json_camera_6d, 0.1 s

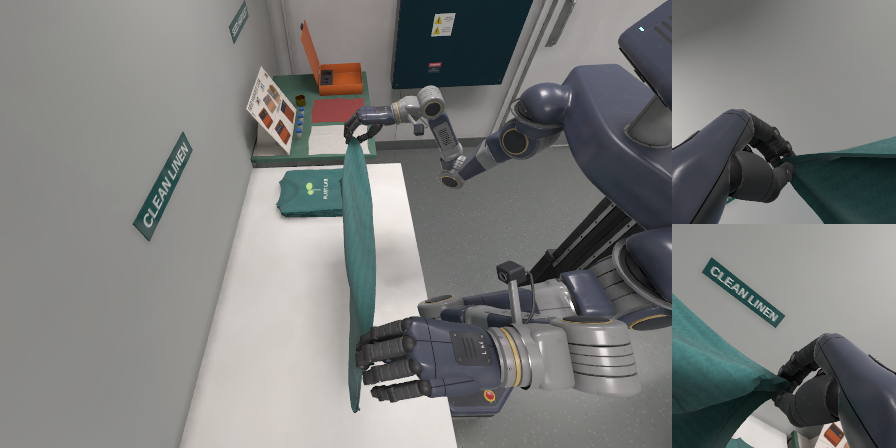R 51 -247 904, -53 53 66, -85 -33 -42, 0, tips 17 45 122, 20 61 126, 4 59 125, -13 53 122, -28 55 109. L 45 166 382, -71 44 55, 71 44 55, 0, tips 15 -48 121, 23 -58 125, 4 -57 124, -13 -52 122, -28 -54 110. Base. Camera 1030, -5 -62 -78
{"right": {"position": [0.051, -0.247, 0.904], "rotation": [-0.001, 0.781, -0.624, -0.846, -0.333, -0.416], "gripper": 0.000, "thumb": [0.017, 0.045, 0.122], "index": [0.020, 0.061, 0.126], "middle": [0.004, 0.059, 0.125], "ring": [-0.013, 0.053, 0.122], "little": [-0.028, 0.055, 0.109]}, "left": {"position": [0.045, 0.166, 0.382], "rotation": [0.001, -0.781, 0.624, 0.707, 0.443, 0.552], "gripper": 0.000, "thumb": [0.015, -0.048, 0.121], "index": [0.023, -0.058, 0.125], "middle": [0.004, -0.057, 0.124], "ring": [-0.013, -0.052, 0.122], "little": [-0.028, -0.054, 0.110]}, "base": [0.000, 0.000, 0.000]}

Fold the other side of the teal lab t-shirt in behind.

{"right": {"position": [0.051, -0.247, 0.904], "rotation": [-0.001, 0.781, -0.624, -0.846, -0.334, -0.416], "gripper": 0.000, "thumb": [0.018, 0.068, 0.110], "index": [0.020, 0.042, 0.119], "middle": [0.005, 0.050, 0.121], "ring": [-0.013, 0.053, 0.122], "little": [-0.028, 0.055, 0.109]}, "left": {"position": [0.045, 0.166, 0.382], "rotation": [0.001, -0.781, 0.624, 0.706, 0.443, 0.553], "gripper": 0.000, "thumb": [0.019, -0.067, 0.111], "index": [0.020, -0.041, 0.118], "middle": [0.004, -0.051, 0.122], "ring": [-0.013, -0.052, 0.122], "little": [-0.028, -0.054, 0.110]}, "base": [0.000, 0.000, 0.000]}
